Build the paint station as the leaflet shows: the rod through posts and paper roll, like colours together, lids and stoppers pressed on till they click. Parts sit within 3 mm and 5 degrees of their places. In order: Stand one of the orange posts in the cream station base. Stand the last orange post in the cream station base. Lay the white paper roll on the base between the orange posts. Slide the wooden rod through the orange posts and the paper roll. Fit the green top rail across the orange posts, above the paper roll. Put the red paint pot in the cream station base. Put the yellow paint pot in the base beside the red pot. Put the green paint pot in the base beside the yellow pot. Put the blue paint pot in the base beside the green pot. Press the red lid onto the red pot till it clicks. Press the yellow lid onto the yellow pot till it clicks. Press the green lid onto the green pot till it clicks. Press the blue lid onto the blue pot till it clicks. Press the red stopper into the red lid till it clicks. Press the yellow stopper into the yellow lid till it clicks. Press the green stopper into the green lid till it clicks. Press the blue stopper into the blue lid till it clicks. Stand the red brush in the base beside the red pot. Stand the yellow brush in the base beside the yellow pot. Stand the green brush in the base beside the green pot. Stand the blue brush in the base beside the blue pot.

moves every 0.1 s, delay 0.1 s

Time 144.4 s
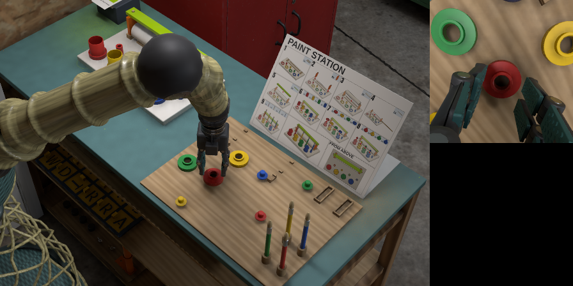C547 R498837542500600500599500489046e478685469

R499514501e506508507
R499509500
hold
hold
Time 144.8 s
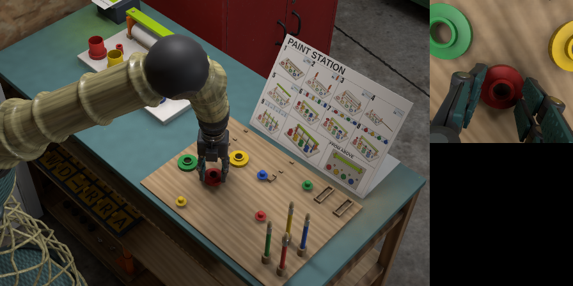C547 R498843542500600500599500490046e481689472

hold
R500500501500501500460
R500500501500501500460
R500500501500500500460
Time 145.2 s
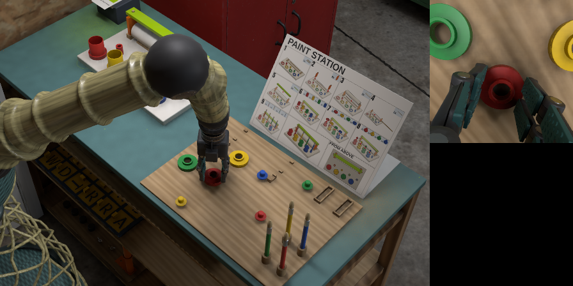C547 R498843542500600500599500489041e481689472

R499499499500500500468
hold
hold
hold
hold
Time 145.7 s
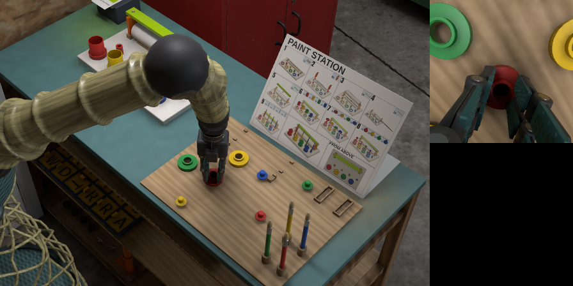C547 R498843542500600500599500489026e481689472

R498486503
R496471506
R488462515e487481494
R480462525e487480504
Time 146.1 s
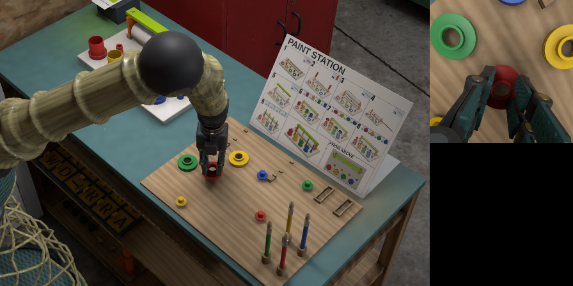C547 R497835544501600501599500488026e478685470

R475469534e488481519
R471477539e491484528
R469484542e492487534
R468488542e492489538
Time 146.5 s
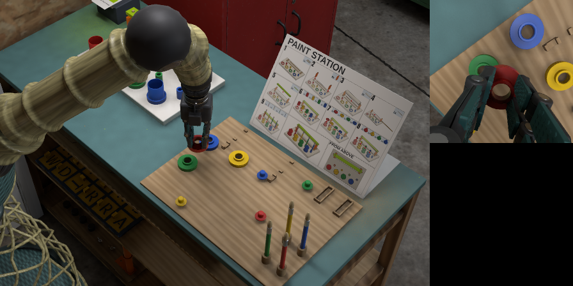C547 R485823559501600500599499489026e473677477

R468491543e493492540
R468493544e493494541
R468495545e492496543
R467497544e490497543
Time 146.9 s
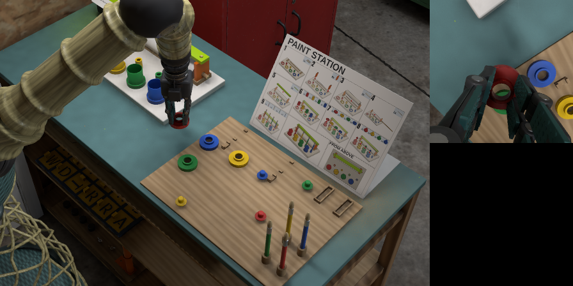C547 R470819580501600500599499489026e468672500

R467497544e489498542
R468497544e488499541
R468496544e488500540
R468496544e487501539
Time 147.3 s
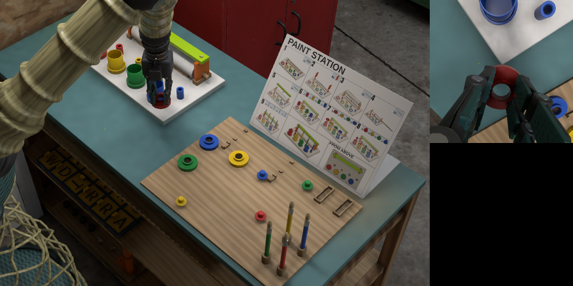C547 R458818597501600500599499489026e464671514

R468497544e486502539
R468497543e485503538
R468496544e483504537
R468496543e483506536
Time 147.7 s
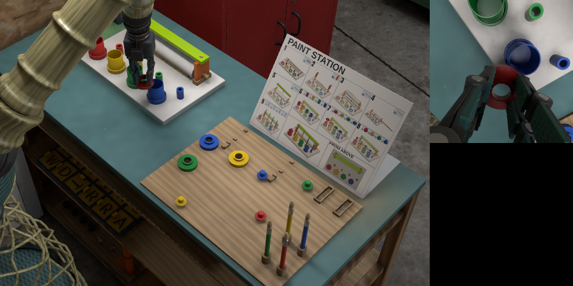C547 R442816618500600500599500489026e456672536

R468497544e483507536
R468496544e482507535
R468497543e481508535
R468497543e481509534
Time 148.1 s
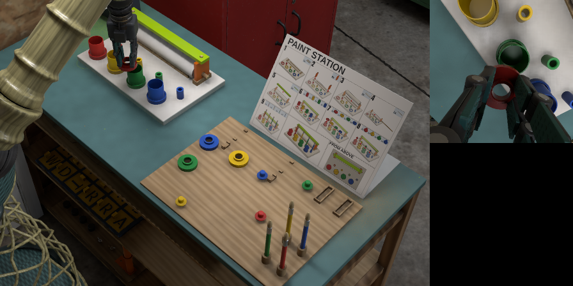C547 R429814637500600500599500488026e448675551

R468496544e480510533
R468496544e479512532
R468497543e478512532
R468497543e478513532
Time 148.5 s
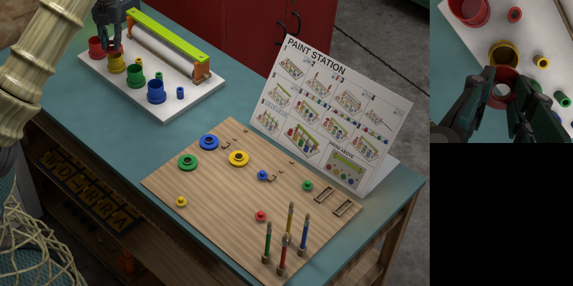C547 R417813654500600500599500489026e441678562

R468497544e477515531
R469499542e477517530
R476507532e482517525
R485513521e488515519
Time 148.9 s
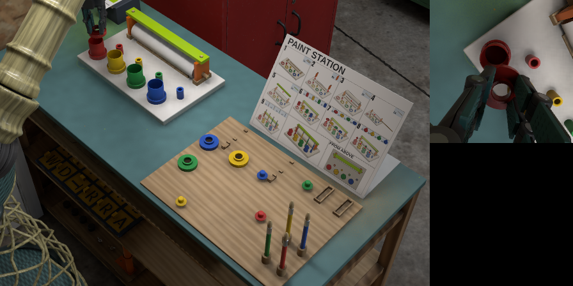C547 R403812672500600500599500489026e431685576

R493510510e494509511
Re499503503
hold
hold
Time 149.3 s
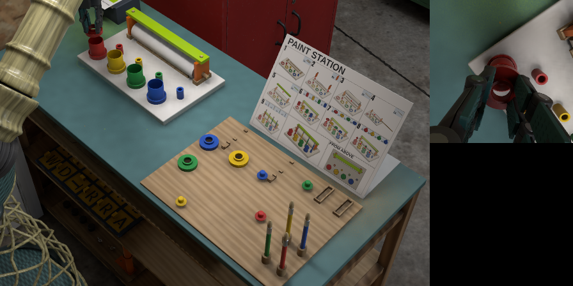C547 R401816676500600500599500489026e428689581

R500500500
hold
R501500499
hold
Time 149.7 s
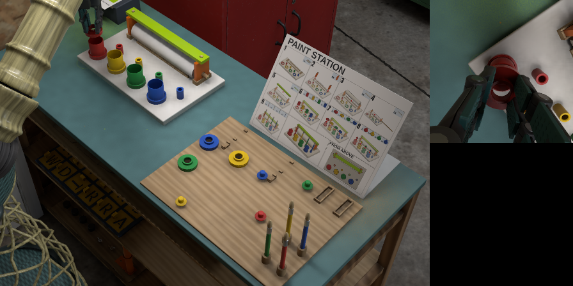C547 R401816676500600501599500489026e428689581

hold
hold
R500510500
R500520500
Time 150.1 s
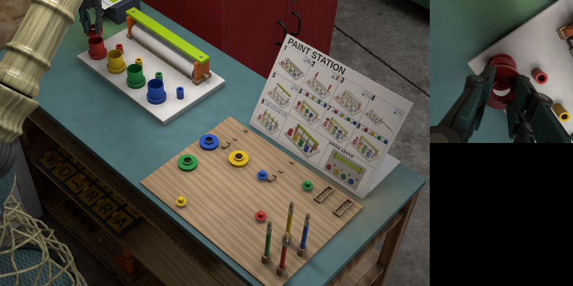C547 R401817675500600501599500489026e428690582

R500520501
R500513501
R500510499
R500510499
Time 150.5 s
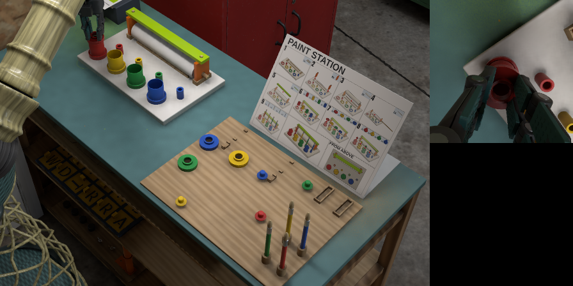C547 R401824676500600500599500489026e428693584

hold
R499502501
hold
hold
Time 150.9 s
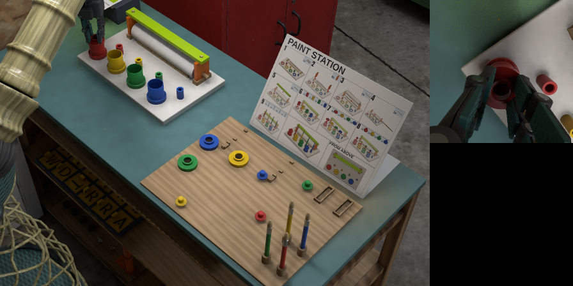C547 R401826676500600500599500489026e428694585

R499507500
R500513500
R500514500
R500514499499500500500
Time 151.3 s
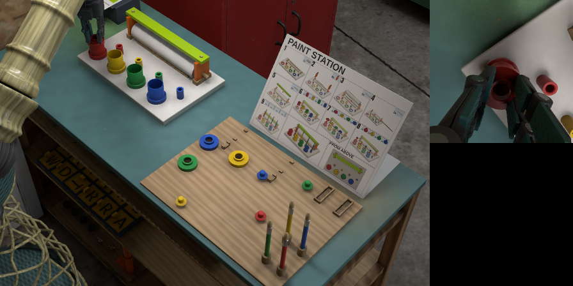C547 R401826676500600501599500489026e428695585

hold
hold
R500507499e503505501
R500502499
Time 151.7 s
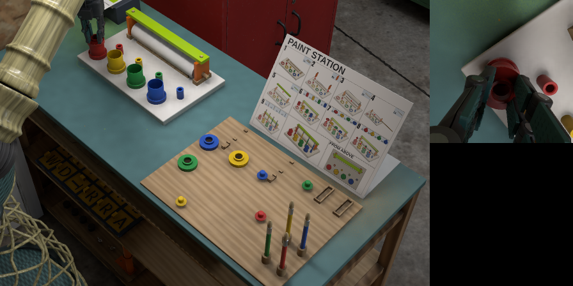C547 R401826676500600501599500488026e427695585

R500500499
R500498499499500500520
R500497500
hold
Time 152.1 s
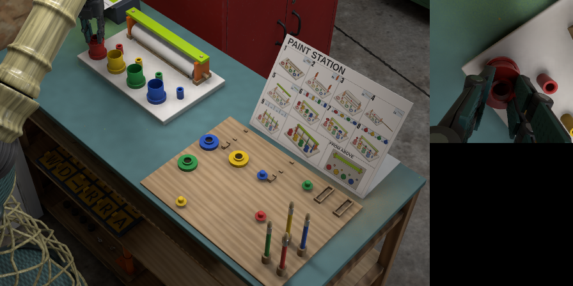C547 R401825676500600500599500489034e428695585

R500499500
hold
hold
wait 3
R505488495
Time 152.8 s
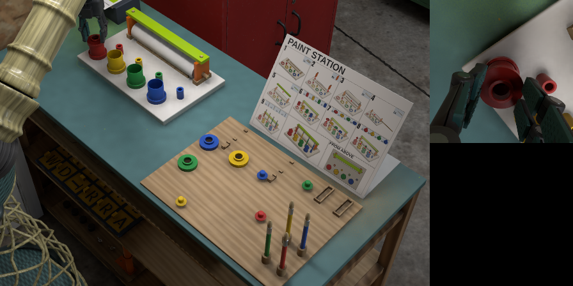C547 R401825676500600500599500488046e428694585

R512478488
R524479476
R533490466e525483471
R539498462e529487469
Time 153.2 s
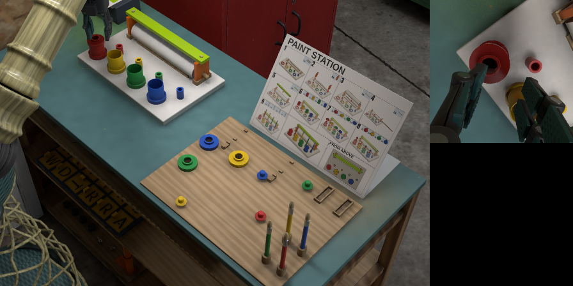C547 R410818666500600500599500488046e435686575

R540503461e528489470
R539503460e526491470
R538503460e525492469
R539504460e525493468
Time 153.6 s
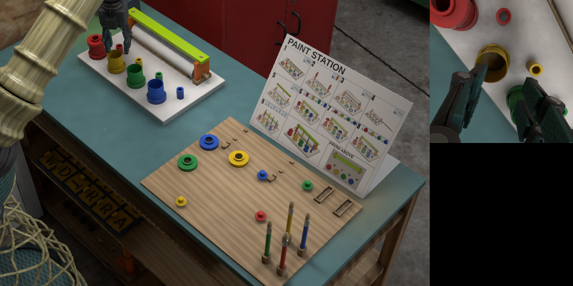C547 R425819651500600500599500489046e443683565

R540504461e524494468
R540503461e523495467
R539503460e522496466
R538503461e522497465
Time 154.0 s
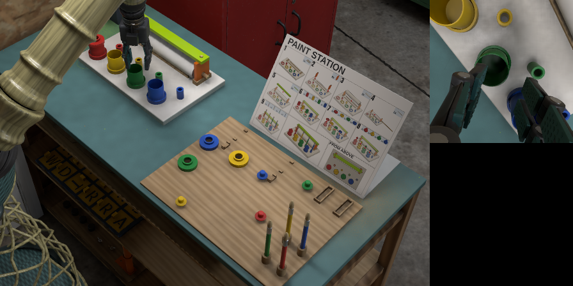C547 R444821632500600500599500489046e456680546

R539504461e521498465
R539504461e520499464
R539503461e519500463
R538503461e518501463
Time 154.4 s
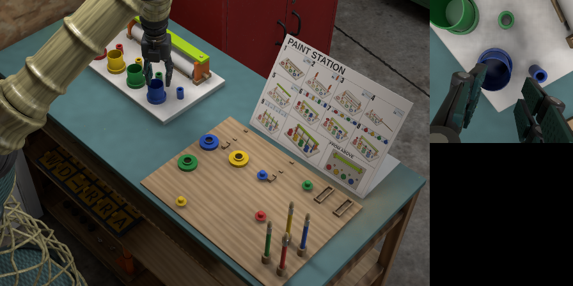C547 R459822617500600500599500489046e463679535

R539503461e518502462
R539504461e517503462
R539504461e515504462
R538504462500500500500e514505462
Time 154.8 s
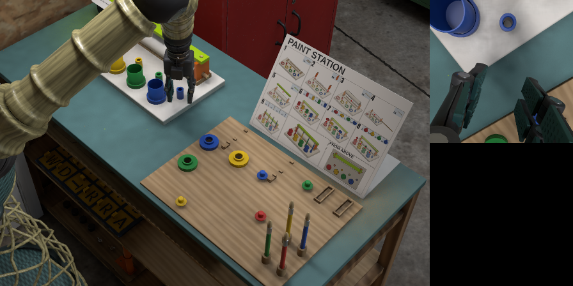C547 R476824600500600500599500489046e471681518

R539503461e513506460
R539503461500500499500e512507460
R539504461e511508461
R539504461e510509462
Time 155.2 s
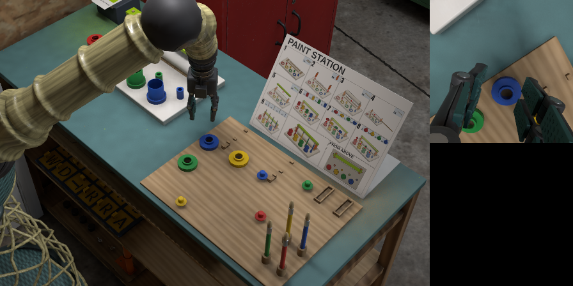C547 R495826580500600501599500489046e479685495

R539504461e508510462
R538504462e507512463
R537506463e507512466
R528511472
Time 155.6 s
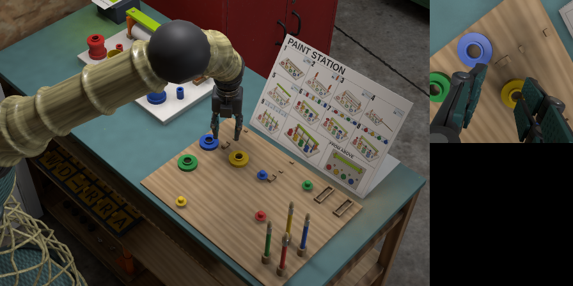C547 R509828566500600501599500489046e481689483

R518516482
R508511492
R502503498
hold
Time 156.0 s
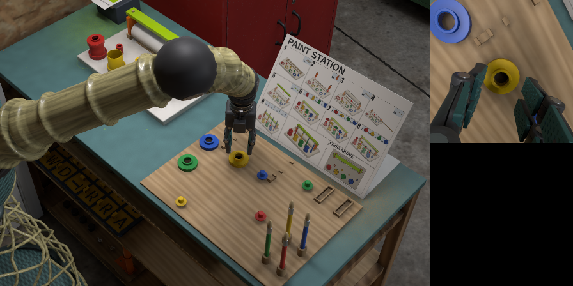C547 R516833559500600500599500489046e484693476

hold
R500500501
R500500502
R499504501
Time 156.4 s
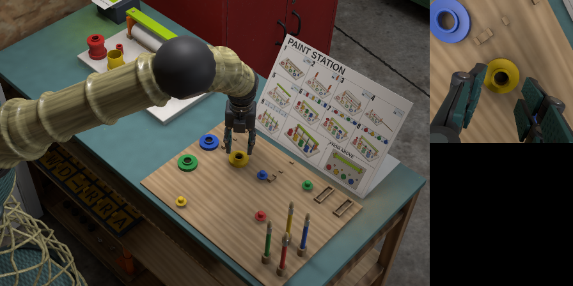C547 R516833559501600500599500489046e484693477

R499513501500499500500
R500519500
R500520500e506512505
R500517500501500500500e505510503
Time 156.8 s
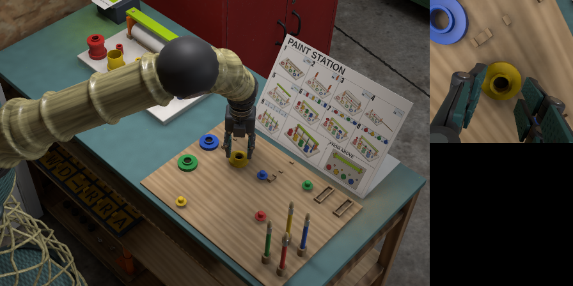C547 R516838559500600500599500490046e485695479

R499512500e504507503
R499505501e502503502
R499502501
hold
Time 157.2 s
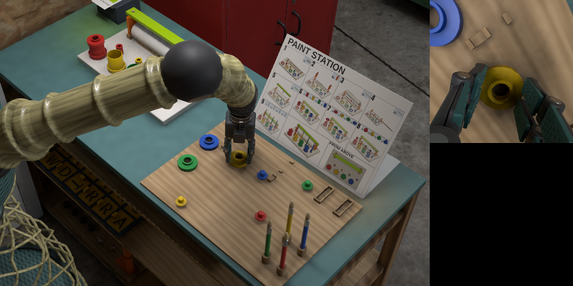C547 R516843559500600501599500489046e487699481

R500500500500500500460
R499499500500500500460
R499499500500500500460
R499500500500500500468
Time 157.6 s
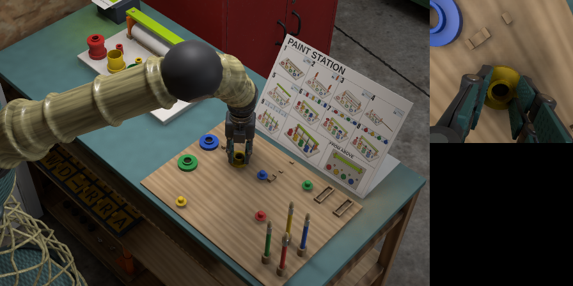C547 R516843559500600501599500489028e487699481

R500500499
hold
hold
hold
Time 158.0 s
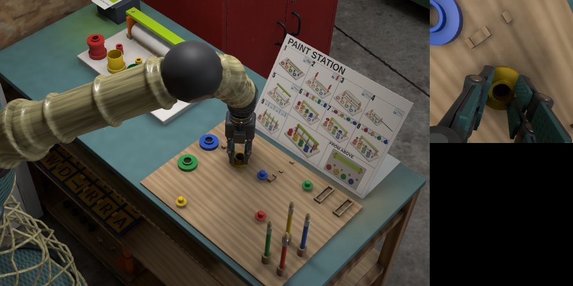C547 R516843559500600501599500489027e487699480

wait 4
R499499501
hold
hold
hold
R496485503
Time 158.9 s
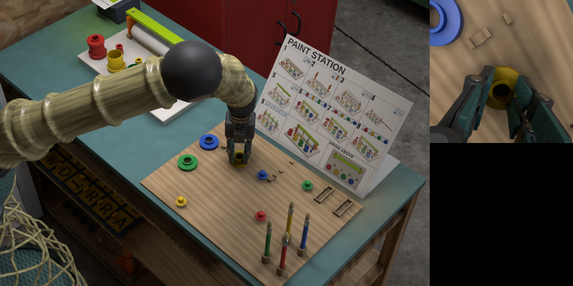C547 R516843559500600501599500489027e487698480

R491471508
R481465519e489479504
R470469529e489480515
R464477536e489481526
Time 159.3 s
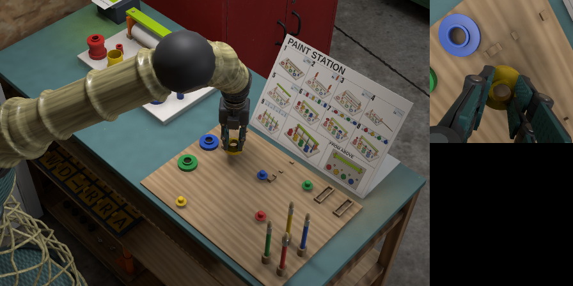C547 R509830566501600501599499490027e482690483

R462484539e489484532
R460489540e490487535
R460491539e490489536
R460492540e489490537
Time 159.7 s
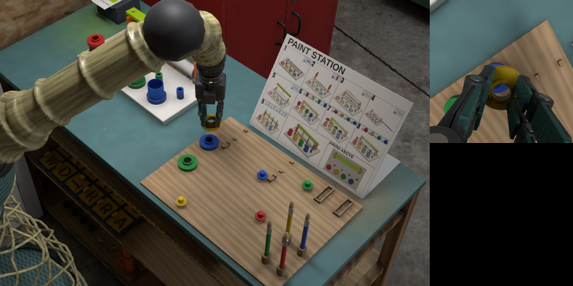C547 R494825581501600501599499489027e479685494

R460493540e487491538
R460493540e486492538
R459493540e485493537
R460492540e484494537
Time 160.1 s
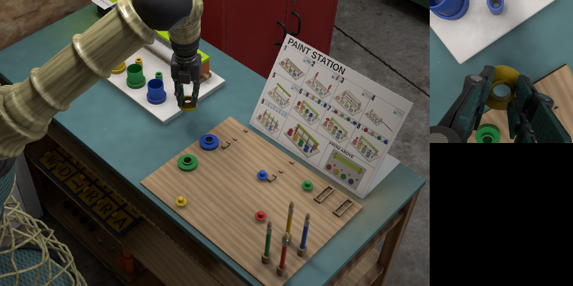C547 R477822599501600501599500489027e473680511

R460492540e483495536
R460492540e483496536
R460493539e482497536
R460493539e481498535
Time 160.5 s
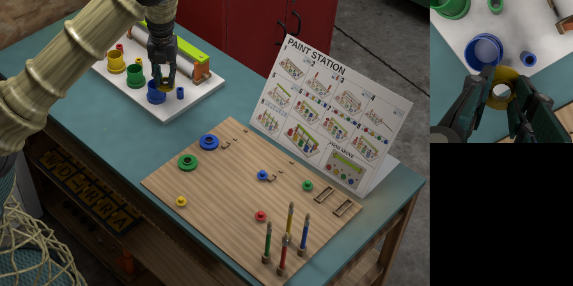C547 R460819616500600501599500489027e465678528

R460493540e480499534
R460492540e479500534
R460492540e478501533
R460493539e478502532
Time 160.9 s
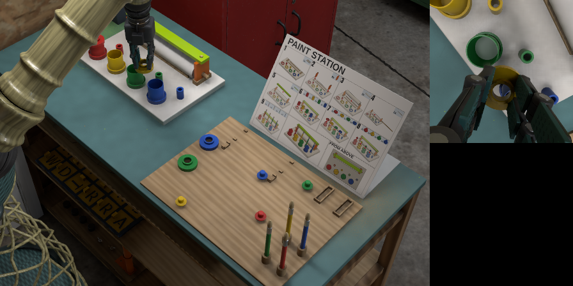C547 R443815633500600501599500489027e456677543

R461493539e478503531
R461493539e477504531
R461496538e477506531
R469504531e481509528
